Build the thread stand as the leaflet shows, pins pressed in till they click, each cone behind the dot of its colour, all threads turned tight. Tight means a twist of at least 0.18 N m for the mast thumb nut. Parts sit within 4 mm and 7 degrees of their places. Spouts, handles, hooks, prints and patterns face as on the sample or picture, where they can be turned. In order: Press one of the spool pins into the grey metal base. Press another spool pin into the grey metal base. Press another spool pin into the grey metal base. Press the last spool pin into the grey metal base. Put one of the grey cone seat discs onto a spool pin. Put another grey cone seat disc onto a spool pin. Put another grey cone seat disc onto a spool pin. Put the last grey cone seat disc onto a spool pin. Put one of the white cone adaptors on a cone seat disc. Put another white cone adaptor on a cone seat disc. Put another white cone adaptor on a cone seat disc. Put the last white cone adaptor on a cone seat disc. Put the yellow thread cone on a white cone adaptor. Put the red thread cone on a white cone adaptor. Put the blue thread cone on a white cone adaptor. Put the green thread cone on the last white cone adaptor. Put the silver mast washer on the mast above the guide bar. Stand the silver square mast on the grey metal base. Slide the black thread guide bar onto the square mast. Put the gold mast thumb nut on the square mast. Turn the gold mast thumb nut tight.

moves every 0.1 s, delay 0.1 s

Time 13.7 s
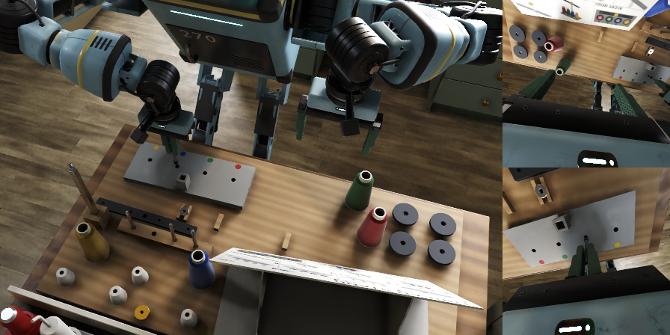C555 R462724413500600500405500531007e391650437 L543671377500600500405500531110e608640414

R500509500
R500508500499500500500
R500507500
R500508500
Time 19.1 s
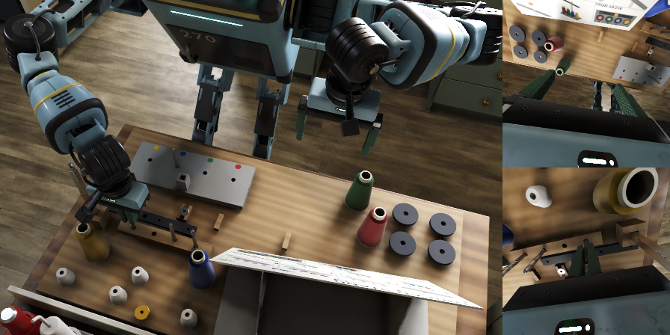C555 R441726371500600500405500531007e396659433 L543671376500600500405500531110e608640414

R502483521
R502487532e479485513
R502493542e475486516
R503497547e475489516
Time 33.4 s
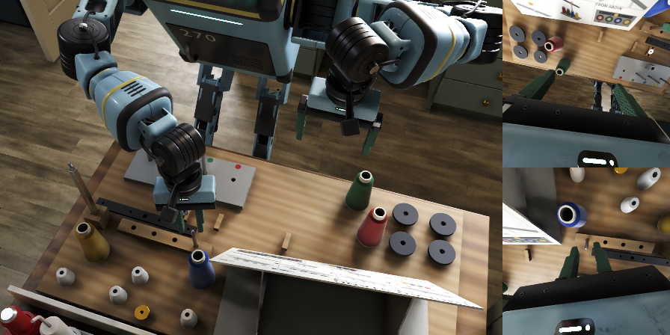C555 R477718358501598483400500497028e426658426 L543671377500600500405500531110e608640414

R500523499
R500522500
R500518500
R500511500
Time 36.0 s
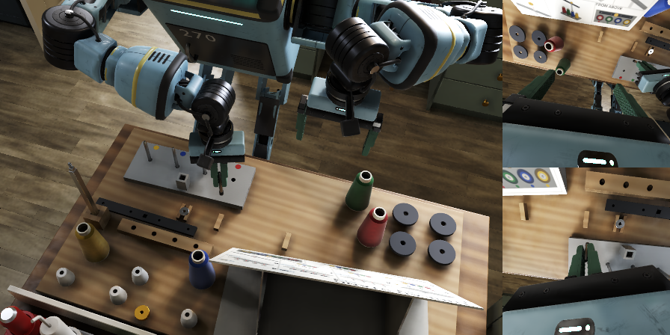C555 R492720392501598482400500497007e420650428 L543671377500600500405500531110e608640414

R511504525
R507507514
R503506506
hold
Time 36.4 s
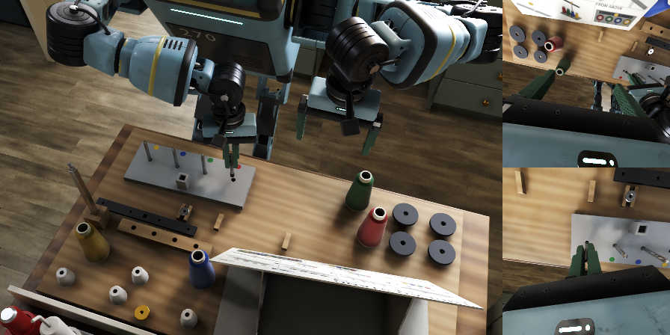C555 R497722402501598483400500497007e423649428 L543671377500600500405500531110e608640414

hold
R500505499
R500509499
R500510499
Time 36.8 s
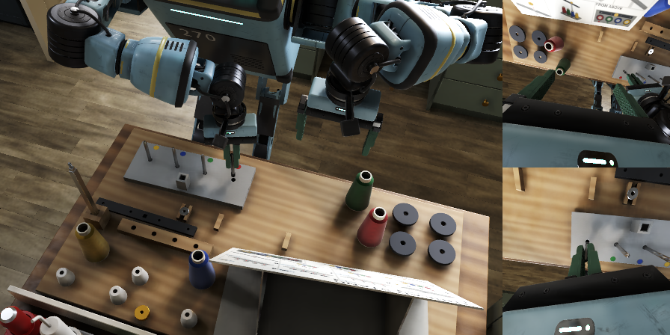C555 R497723402501598483400500497007e423651427 L543671377500600500405500531110e608640414

R500509499
R500508500
R500508500
R500508500
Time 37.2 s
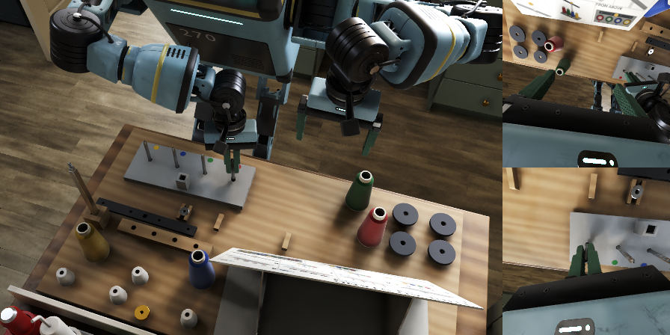C555 R497727402501598482400500497007e423653427 L543671377500600500405500531110e608640414

R500509500
R500510500
R500511500
R500509500
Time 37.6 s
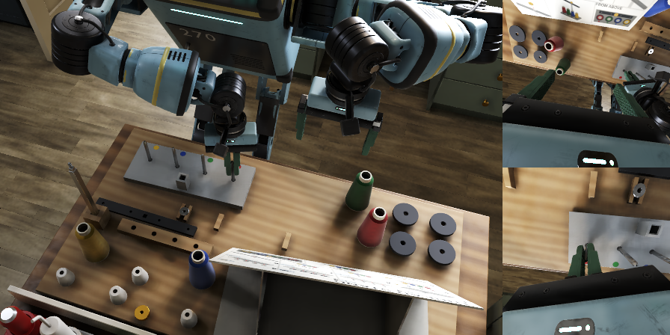C555 R497729402501598482400500497007e423654427 L543671377500600500405500531110e608640414

hold
hold
R500500499
hold
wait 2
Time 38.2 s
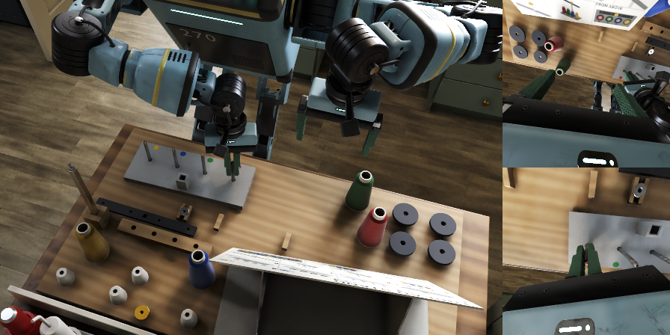C555 R497729402501599483400500497007e423654427 L543671376500600500405500531110e608640414

R500500499499500500514 L507498500
L517498500500500500462
R501496500 L530507500
R500488501500499500500 L540518500
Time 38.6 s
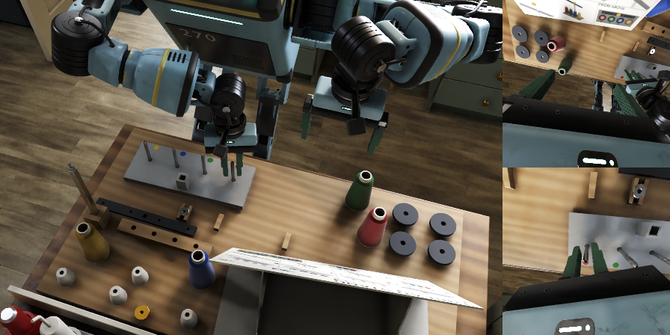C555 R497729401501598482400500497021e423654427 L548670376500600500405500531102e612643418

R499474500499496499500 L546524500
R495462496497494499500 L547526500
R483462487496493499500e478480507 L546527501
R470471479496492499500e468485509 L546529500
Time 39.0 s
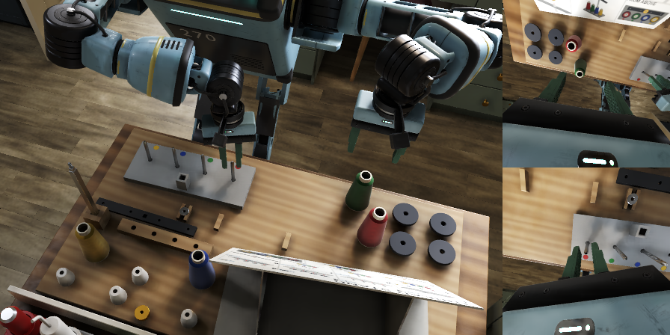C555 R495716400503598479401501490021e417647429 L568681376500600500405500531072e623655428

R462482473497492498500e464494509 L543532500
R458490470497492498527 L540536500
R458495470496493499500 L534540499
R457498470497493499500 L530546500
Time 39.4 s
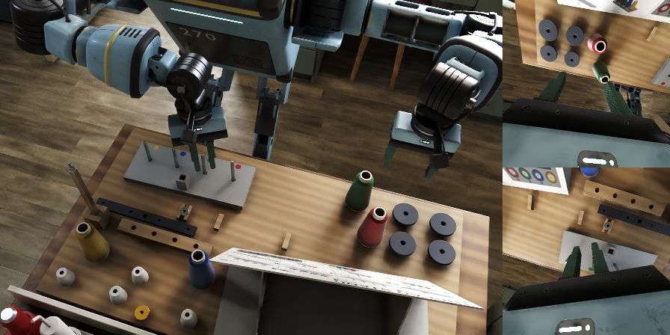C555 R478709388509596475403503478035e401646433 L587696375500600501405499531072e629664440

R458497470497493499500 L523547500
R458497470496494499500e475504511 L517549500
R457497470496494499500 L511550500499499500500
R458497471497493499500 L505546501
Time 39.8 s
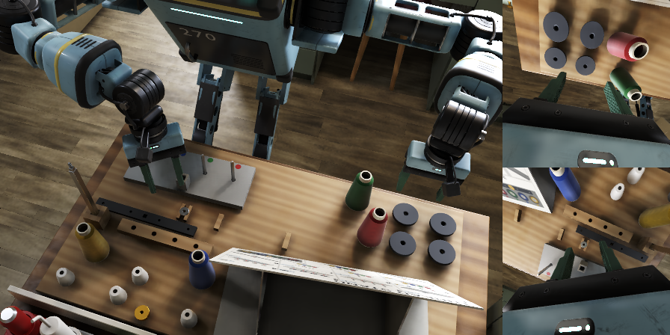C555 R459708375513595471405503468048e389649438 L597718375500600501405499531072e631669446

R458496470497493499500 L502535501
R458497470497493499500 L500523500
R458497470496493498500e488508507 L500511499
R458498471496493499500
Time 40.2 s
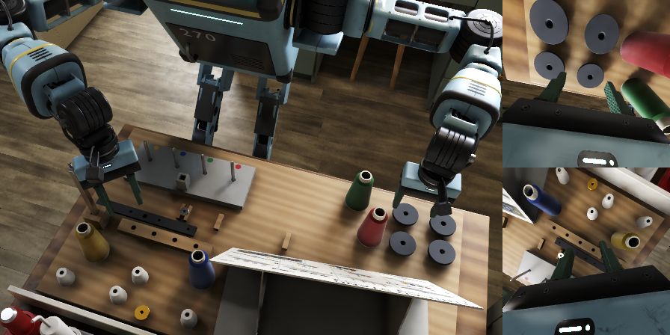C555 R440706362518593469409504458048e383654442 L597732375500600500405500531072e631669446

R458497471496493499500
R458497470496493499500
R457501470496493499500
R460506472496492499500
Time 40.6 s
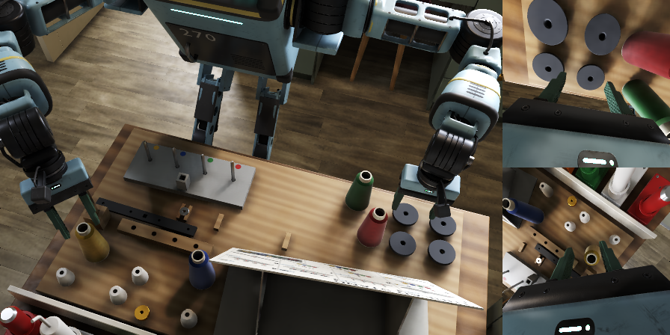C555 R421705349524591465415503448048e383659441 L598732375500600500405500531072e631669446

R467519476496491498500
R476533482496492499500
R487542490496493499500
R496542496496494499500e503522499
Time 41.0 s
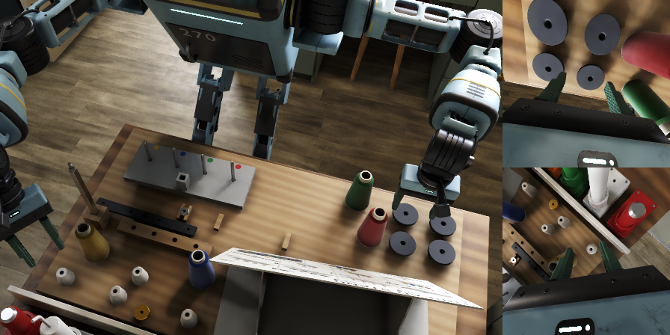C555 R408715340530588464422502438048e389669437 L598732375500600500405500531072e631669446

R500534499497496500500
R501522500498498500500
R501511500499499500500
R500503500
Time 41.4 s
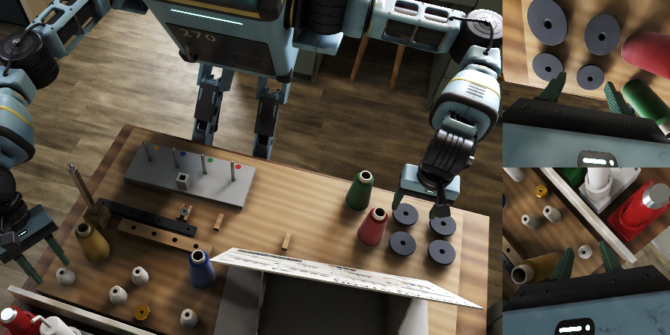C555 R408728340534587463425500433048e389674437 L598732375500600500405500531072e631669446

hold
hold
L497506502
L494511503
L495513502
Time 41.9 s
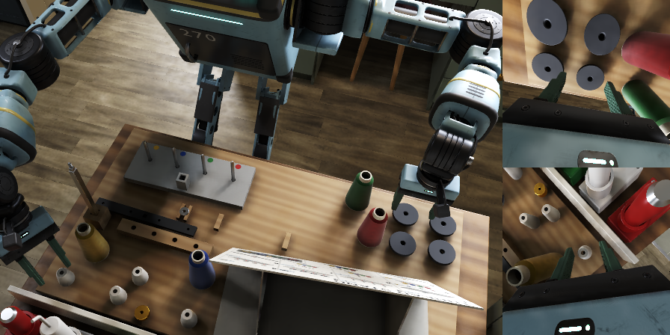C555 R408728340533587463425500433048e389674437 L597733376500600500405500531072e631669446

L497513501
L498510501
L500506501
L500503500
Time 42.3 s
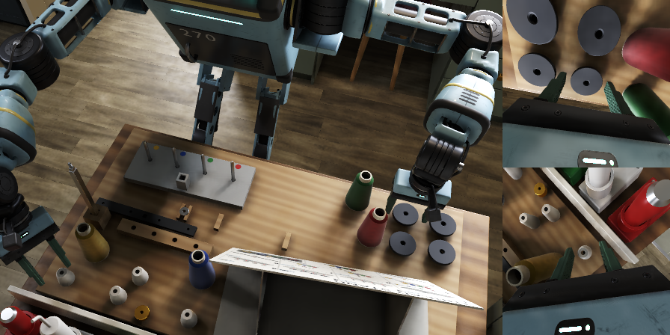C555 R408728340533587463425500433048e389674437 L595738376500600500405500531072e630669445

hold
hold
L500499500500500500460
L500499500500500500460
L500500500500500500460
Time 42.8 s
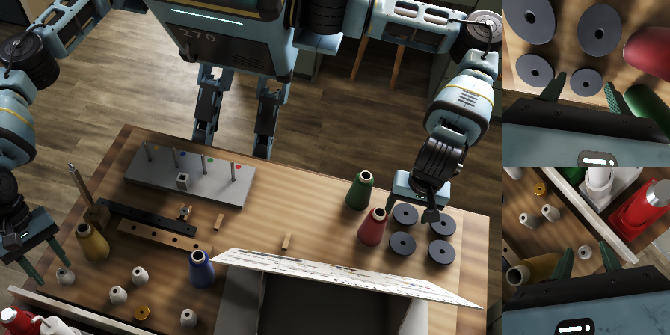C555 R408728340533587463425500433048e389674437 L595739376500600500405500531065e630669445

L500500500500500500460
L500500500500500500490
L500500500500500500490
L500500500500500500490
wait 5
L500492500
L500481500
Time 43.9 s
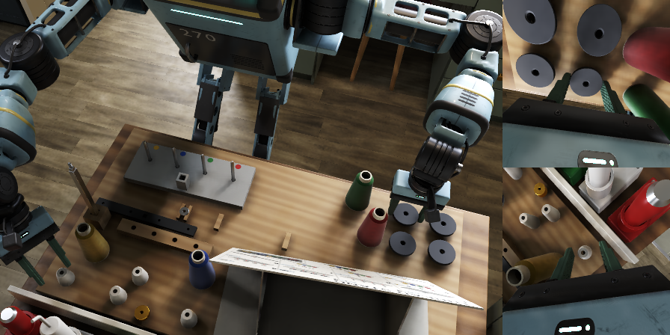C555 R408728340533587463425500433048e389674437 L595738376500600500405500531057e630669446

L500468500
L500458500e500501503
L499452500e499502499
L496452500
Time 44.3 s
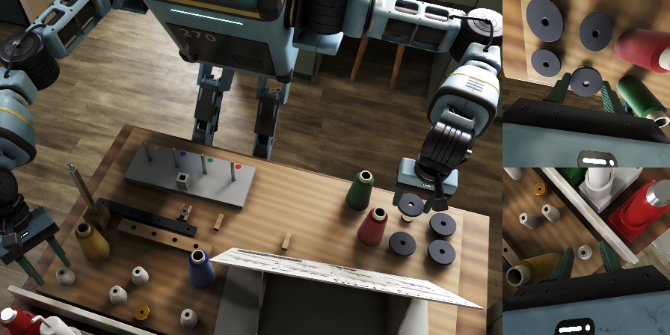C555 R408728340533587463425500433048e389674437 L595722376500600500405500531057e631670447

L483460504
L467469508
L457483511
L451494512
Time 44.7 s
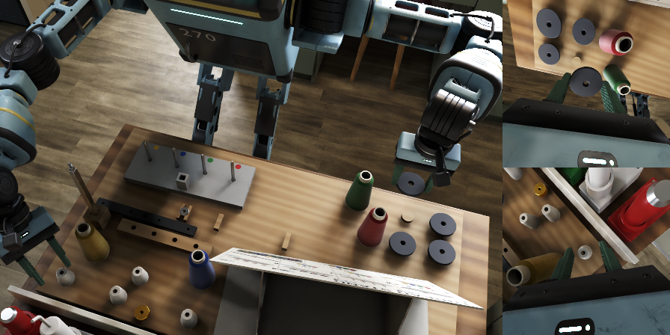C555 R408728340533587463425500433048e389674437 L585706379500600499405500531057e629666442

L450500513501500500500
L450502512
L450502512
L449502513e483485471
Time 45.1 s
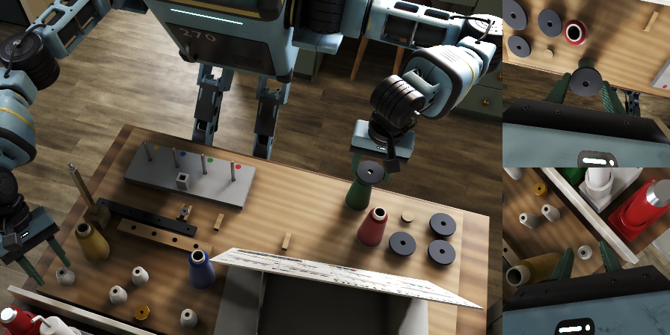C555 R408728340533587463425500433048e389674437 L564706385501600500405501531057e624661430

L450502513e479482468
L451502512e476482467
L451503512501500501500e471481466
L450503512e467483465
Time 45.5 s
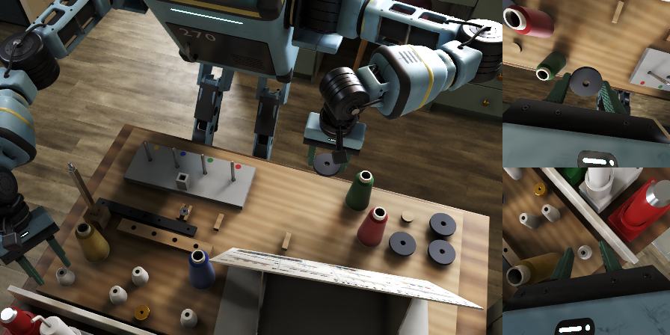C555 R408728340533587463425500433048e389674437 L539708392500600500405500531057e613653416

L450502512e461485465
L451502513500500500500e458485467
L450502512
L450502512
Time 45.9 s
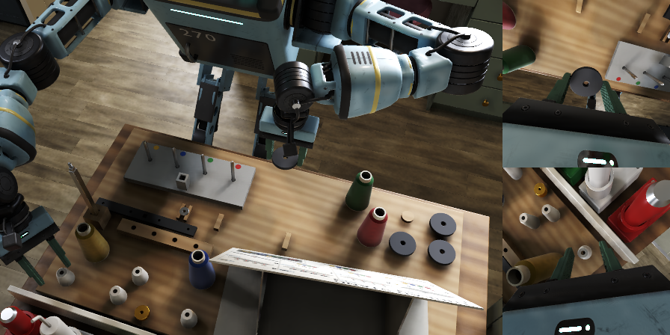C555 R408728340533587463425500433048e389674437 L519709397501600500405501531057e594646401

L450502512
L451502511e448491480
L450503511e447490484
L450502512
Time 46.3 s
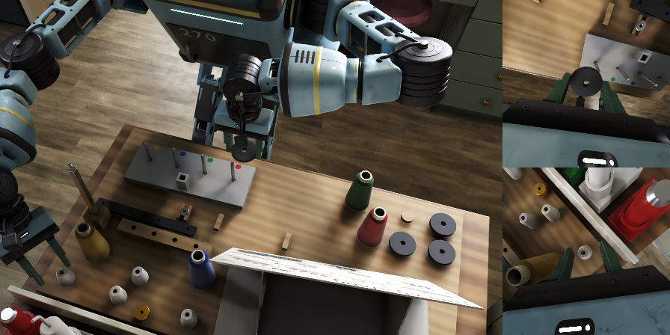C555 R408728340533587463425500433048e389674437 L497710403500600500405500531057e571642392

L451502512
L451503511500500500500
L453503511
L458504510e455501501
